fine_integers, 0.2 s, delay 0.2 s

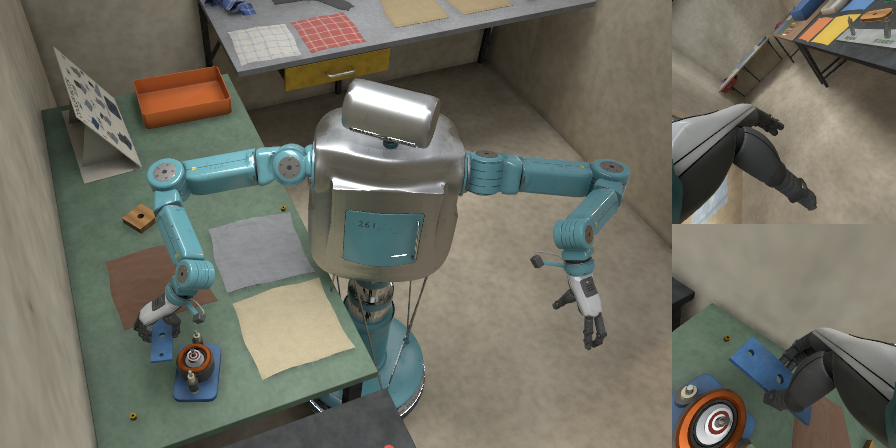R 398 -532 160, 1 0 -100, 19 -98 0, 44, tips 15 17 124, 21 76 125, 4 76 125. L 401 430 282, 0 0 -100, -88 -47 0, 96, tips 15 12 123, 21 -106 124, 4 -106 125. Base. Camera 1261 -132 1512, -68 1 -73, -3 100 3
39783,-53242,16044,-31233,-3074,-140,4356,1535,1737,12436,2067,7570,12523,359,7615,12526,40053,42961,28226,-26907,16189,-30,9600,1518,1198,12310,2118,-10565,12424,410,-10619,12530,0,0,0

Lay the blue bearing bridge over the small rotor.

40737,-49849,15739,-31380,-1265,-86,2877,1909,5633,11123,2003,5058,11827,408,6337,12162,40037,42991,28226,-26909,16192,-42,9600,1518,1198,12310,2118,-10565,12424,410,-10619,12530,1,-2,2
